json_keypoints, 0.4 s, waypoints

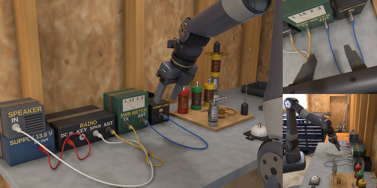R 446 -246 999, 43 -16 -89, -35 -94 -1, 59. Camera 42 581 1256, 49 -83 -26, -86 -51 0
{"arm": {"points": [394.2, -227.5, 1105.9, 460.3, -209.2, 999.7, 432.3, -283.6, 999.2]}}

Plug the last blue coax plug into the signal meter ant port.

{"done": true}
